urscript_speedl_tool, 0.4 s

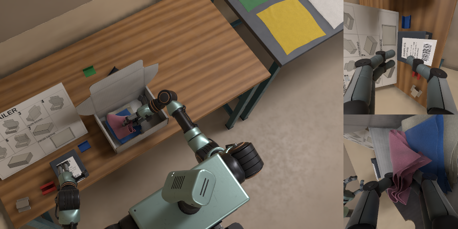R -110 1609 596, -77 54 -34, 49 84 23, 0, tips 0 -8 146, 12 5 147, -12 6 148. L -327 1499 352, -23 76 61, 41 65 -64, 22, tips 0 21 145, 12 -19 147, -12 -19 146. Base. Camera 2476, 6 93 37, 100 -6 0

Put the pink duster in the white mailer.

speedl(in_tool([0.008, 0.035, -0.024, -0.29, 0.01, -0.02]), a=5) # right
rq_move(255) # right
set_thumb([0.000, 0.000, 0.000]) # right
set_index([0.000, 0.000, 0.000]) # right
set_middle([0.000, 0.000, 0.000]) # right
speedl(in_tool([0.000, 0.000, 0.000, 0.00, 0.00, 0.00]), a=5) # left
rq_move(209) # left
set_thumb([0.000, 0.000, 0.000]) # left
set_index([0.000, 0.000, 0.000]) # left
set_middle([0.000, 0.000, 0.000]) # left
set_base([0.000, 0.000, 0.000])
